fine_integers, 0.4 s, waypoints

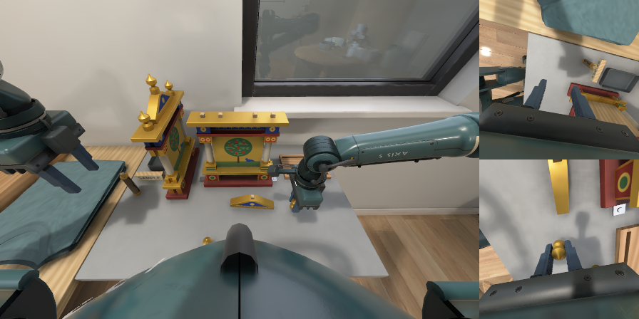R 349 -166 54, 1 0 -100, 100 0 1, 23. L 317 328 230, 0 0 -100, 100 1 0, 48. Base. Head 0 46. Camera 110 0 492, 70 0 -72, 0 -100 0
34939,-16597,5425,22218,22187,94,2280,31723,32770,23025,-22060,-22356,64,4837,0,0,0,-8,7977

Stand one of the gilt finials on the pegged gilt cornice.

35594,-16118,20287,22206,22199,64,1307,31748,32780,23065,-22062,-22356,61,4837,-5,2,0,-11,7978
